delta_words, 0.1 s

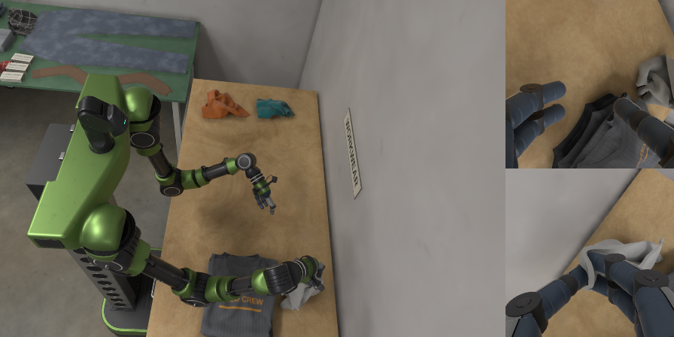R 350 1241 418, 53 85 8, -64 45 -62, 0, tips 0 -6 146, 12 4 147, -12 6 147. L 213 1431 780, 34 88 -34, 49 -47 -74, 43, tips 0 31 145, 12 -30 146, -12 -30 146. Base. Camera 2432, 8 82 57, 99 -10 0

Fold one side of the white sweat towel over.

R right 2 up 4 away 8 tipright 1t500530481i500476486m500477487 L open 1t500500500i500500500m500499500 B500500500
